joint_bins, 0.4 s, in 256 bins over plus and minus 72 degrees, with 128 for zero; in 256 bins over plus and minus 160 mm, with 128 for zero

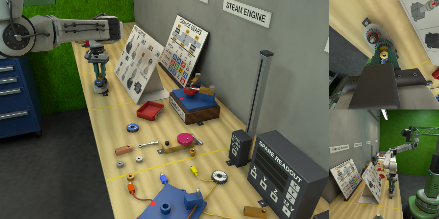R joints -32 78 -102 54 -93 74 -155, 603 538 79, 0 0 -100, 89 -46 0, 24. Torso joints 528. Base. Camera 477 -788 683, 29 79 -54, 94 -34 0

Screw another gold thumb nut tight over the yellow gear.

128 128 128 128 128 128 159 35 128 128 128 128
